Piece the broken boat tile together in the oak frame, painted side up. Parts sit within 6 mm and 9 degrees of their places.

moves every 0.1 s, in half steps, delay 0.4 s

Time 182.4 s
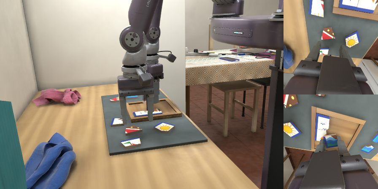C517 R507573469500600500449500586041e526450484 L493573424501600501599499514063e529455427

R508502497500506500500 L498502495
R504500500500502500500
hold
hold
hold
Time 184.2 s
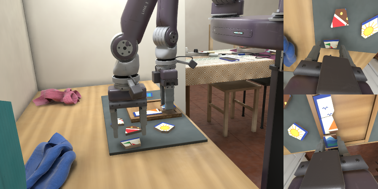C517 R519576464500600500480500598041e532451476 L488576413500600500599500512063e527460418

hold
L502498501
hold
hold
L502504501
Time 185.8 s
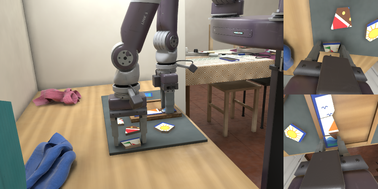C517 R519579464500600500480500598041e532454475 L488582413500600500599500512063e526465417

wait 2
R502488501 L502480501
R499478502 L503462504
R489472513499488502500 L502458519500490500500
R476472526499472502512 L503466539500474500500
R454476544500450500500 L504474569500452500500
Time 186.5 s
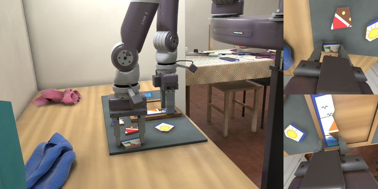C517 R519579464500600500480500598048e532454475 L488581413500600500599500512053e526465417

R436484562500432500500 L505484594501436498500
R426490573502422501500 L505490607501428498500
R424494572502420501500 L506494610500426500500
R425496570502420501500 L507496608500424500500
R427498571502422501500 L506498606502426501500
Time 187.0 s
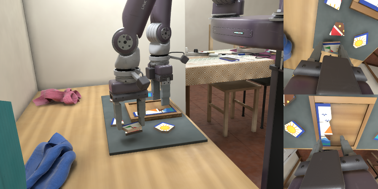C517 R510572472500600499449501586060e527448484 L489573426500600500591500542053e527457426

R425500570502422501500 L505504607503426499500
R425502570501422503500 L507512604503428499500
R425506570501420503500 L505516589502438501500
R429512567504422502500 L504514569502452501500
R439514557504434502500 L505510545503468499500
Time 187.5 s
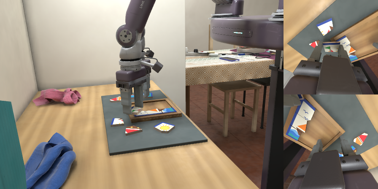C517 R492572489501600499407501537060e519450497 L490572451500600499550501587053e529457441

R452512543501448503500 L503506521503484499500
R471508528501466503500 L501502507502494501500
R484506514501482503500
R496502504
R500500500502498501500 L503498499
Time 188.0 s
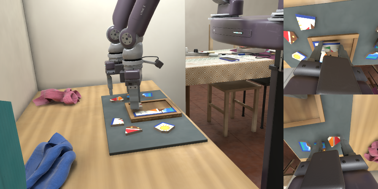C517 R472575506501600499405501468060e510459511 L491576470500600500506500600053e530462454

hold
R501498498
hold
hold
hold
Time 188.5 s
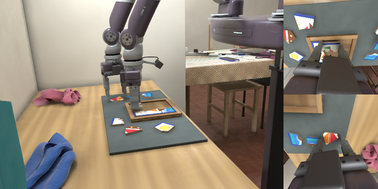C517 R470576509500600500408500460060e509461513 L491576470500600500505500600053e530463455

hold
hold
R504496497 L504498497
hold
R502498496
L501498498
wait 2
R502504501 L503502499500498500500
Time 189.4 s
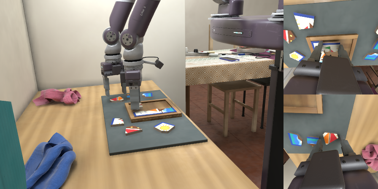C517 R470576508500600500408500460060e509461512 L491576470500600500505500600053e530463455

R500510500 L503504499
R500510500
R501502498 L501500498
hold
hold
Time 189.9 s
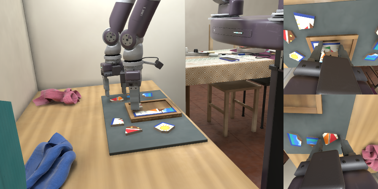C517 R470577508500600500408500460060e509462512 L491577470500600500505500600053e530463455

hold
R503504499 L503500499
R503510499 L503502499
R503514499500502500500 L503506499
R503512499 L503508499
R503508499 L502504496
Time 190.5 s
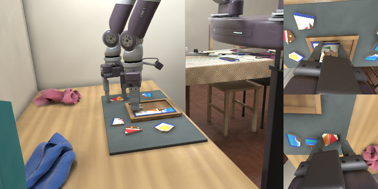C517 R470578508500600500408500460060e509462512 L491577470500600500505500600053e530464455

R503506499 L500500496
hold
L502500496
R502496501500500500489 L501498498500500500507
L503498499
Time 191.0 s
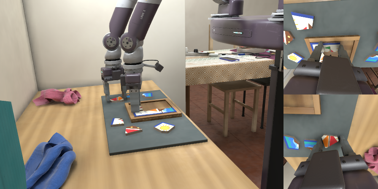C517 R470581508500600500408500461060e508466512 L491579470500600500505500600053e529465454

R503498499
hold
hold
hold
R501478498 L501490498
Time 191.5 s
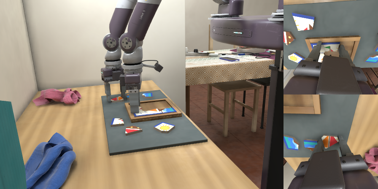C517 R470582509501600500408501461052e508466513 L491579470500600500505500600060e529465454

R504460497499502502500 L502482496500502500500
R513456487500514500500 L503474486500516500500
R528466471500534500500 L504472469500534500497
R549476446500562500500 L502476445500562500500
R566484425500586500500 L501482425499588502500
R572488417500596500500 L502490414499598502500
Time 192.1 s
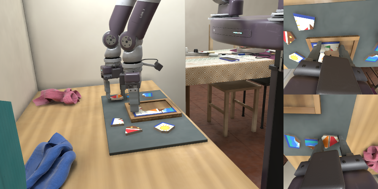C517 R470577508500600500407500463052e509460512 L491577469500600500507500600060e530462454

R575494417498600499500 L502494414500600500500
R577502417498600499500 L502502414498602499500
R575508421498596499500 L501508418497600501500
R562512433496582498500 L501512429497584501500
R551514447496566498500 L502514445499566502500
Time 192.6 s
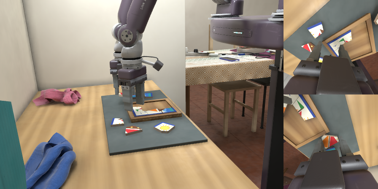C517 R484572492499600501404499529052e517452499 L491572452500600500568500573057e529457442

R532512467498542499500 L502512465500544500500
R517508484499520497500 L502508483498524499500
R508504493498508499500 L501504494
L500500500499502502500
L502498501
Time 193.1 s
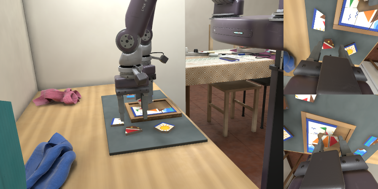C517 R499574475499600500446500584052e522452488 L490575435500600500599500510057e527458432

R502498501500500500500
hold
hold
hold
hold
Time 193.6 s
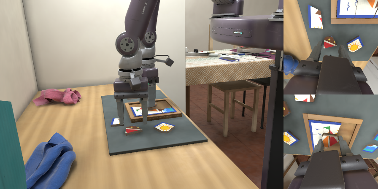C517 R501576473500600500454500589052e523453485 L490576433500600500600500500057e527459431

hold
L501498503
R501500503
hold
R502498501
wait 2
R502502501 L502504501
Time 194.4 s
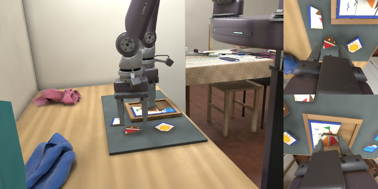C517 R501576473500600500454500589052e523453486 L490576433500600500600500500057e527459431

R501506503 L502510501
R501506503
hold
hold
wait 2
R503500499 L503506499
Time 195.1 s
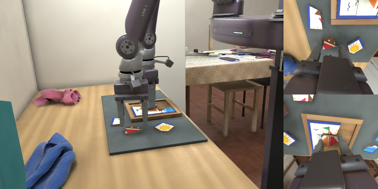C517 R501577473500600500454500589052e523454486 L490578433500600500600500500057e527460431

R503502499 L503512499
R503506499 L502514501
R502506501 L502514501
R501504498 L502510501
R500502496 L502506501
hold
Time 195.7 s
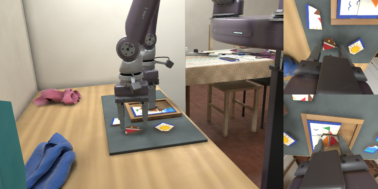C517 R502578473500600500454500589052e523455485 L490580433500600500600500500057e526462431

hold
R500498500500500500507 L503498499500500500489
hold
R502498501
L502498501
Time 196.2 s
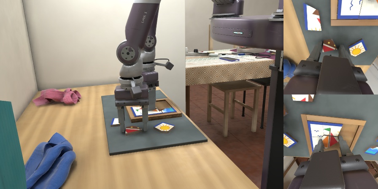C517 R501579472500600500454500589052e522456485 L490582433500600500600500500057e526464431

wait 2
R502490501
R501482503500502500500 L502496501
R496474513500504500500 L502480501
R490472529500506500504 L503462504500502500500
R482476554500512500500 L507458517500512500500
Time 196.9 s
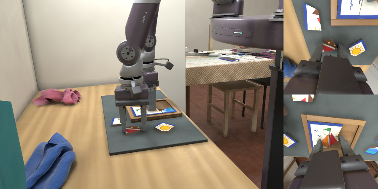C517 R501578472500600500454500589059e523455485 L490582433500600500600500500049e526464431

R476484575500518500500 L515466537500526500500
R472490584500520500500 L526476564500546500500
R473494587500520500500 L534482588500564500500
R472496589502520501500 L541490603500572500500
R470498588502520501500 L544496604500574500500
